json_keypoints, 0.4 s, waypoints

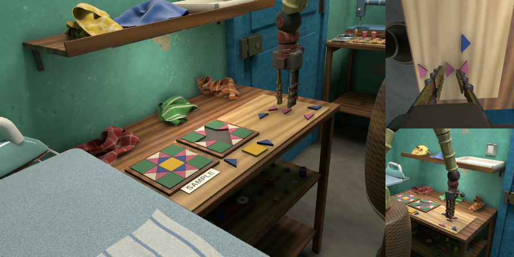R 545 -58 818, 0 0 -100, 99 11 0, 35. Camera -150 893 1273, 72 -54 -43, -63 -77 -9
{"arm": {"points": [544.6, -58.3, 937.6, 517.1, -61.1, 817.6, 572.0, -55.0, 817.6]}}

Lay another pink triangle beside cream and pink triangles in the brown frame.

{"arm": {"points": [544.6, -58.1, 912.9, 517.3, -60.7, 792.9, 571.6, -55.2, 792.9]}}
